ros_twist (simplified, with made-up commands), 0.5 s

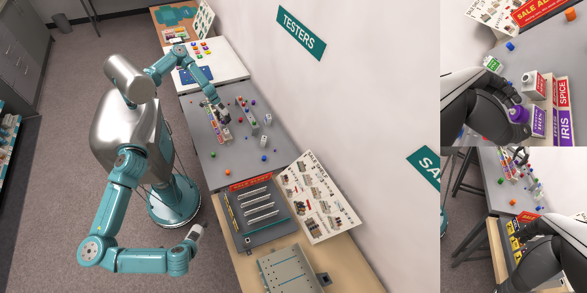R 280 -484 188, 0 0 -100, 50 86 0, 96, tips 15 -12 123, 21 106 124, 4 106 125. L 457 233 100, -1 1 -100, -78 62 1, 35, tips 15 -22 124, 24 -72 125, 7 -72 125. Base. Camera 380 -660 1114, 3 56 -83, 100 -9 -2

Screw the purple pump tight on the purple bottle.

right_twist: {linear: {x: 0.000, y: 0.000, z: 0.000}, angular: {x: 0.00, y: 0.00, z: 0.00}}
right_gripper: {position: 0.096}
right_thumb: {thumb_x: 0.000, thumb_y: 0.000, thumb_z: 0.000}
right_index: {index_x: 0.000, index_y: 0.000, index_z: 0.000}
right_middle: {middle_x: 0.000, middle_y: 0.000, middle_z: 0.000}
left_twist: {linear: {x: 0.002, y: 0.000, z: 0.001}, angular: {x: 0.00, y: -0.01, z: 1.72}}
left_gripper: {position: 0.035}
left_thumb: {thumb_x: 0.000, thumb_y: 0.000, thumb_z: 0.000}
left_index: {index_x: 0.000, index_y: 0.000, index_z: 0.000}
left_middle: {middle_x: 0.000, middle_y: 0.000, middle_z: 0.000}
cmd_vel: {linear: {x: 0.000, y: 0.000}, angular: {z: 0.000}}
